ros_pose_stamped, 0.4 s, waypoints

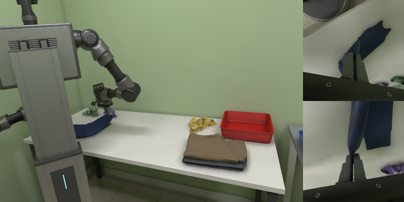R 299 -351 109, 9 -19 -98, 81 58 -4, 5. L 240 -29 108, 18 -29 -94, 98 6 17, 4. Base. Camera -1159 -72 636, 88 -38 -30, -42 -91 -8
right_pose: {position: {x: 0.2993, y: -0.3512, z: 0.1095}, orientation: {x: 0.452, y: 0.886, z: -0.066, w: 0.084}}
right_gripper: {position: 0.0046}
left_pose: {position: {x: 0.2400, y: -0.0286, z: 0.1083}, orientation: {x: 0.684, y: 0.709, z: -0.041, w: 0.169}}
left_gripper: {position: 0.0037}
base: {forward: 0.0000, left: 0.0000, turn_left: 0.000}

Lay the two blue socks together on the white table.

right_pose: {position: {x: 0.3460, y: -0.3434, z: 0.0725}, orientation: {x: 0.452, y: 0.886, z: -0.067, w: 0.085}}
right_gripper: {position: 0.0066}
left_pose: {position: {x: 0.2881, y: -0.0204, z: 0.0717}, orientation: {x: 0.697, y: 0.709, z: -0.028, w: 0.098}}
left_gripper: {position: 0.0055}
